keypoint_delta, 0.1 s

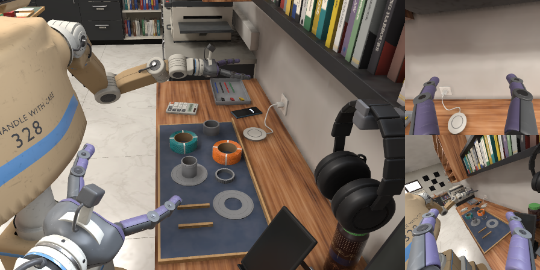R -100 321 378, 30 7 95, 87 39 -31, 126, tips 0 -74 146, 0 74 147. L 149 472 1178, 98 9 17, 17 3 -99, 126, tips 0 75 146, 0 -74 147. Base. Camera 850, 1 54 84, 100 -1 0

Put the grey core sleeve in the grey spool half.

R500500500500500500500500500 L477581555511548606399564562i500500500 B500500500
